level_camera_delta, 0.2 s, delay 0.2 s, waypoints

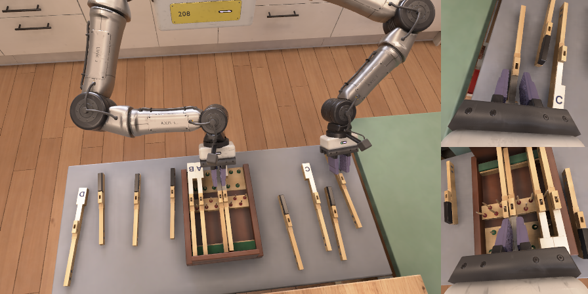R 19 801 319, 8 69 -72, -99 0 -11, 11. L 385 840 378, 14 68 -72, -98 0 -20, 23. Camera 871, 3 88 47, 100 -3 0

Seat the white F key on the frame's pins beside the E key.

R500502500499500500505 L500501500500501500477
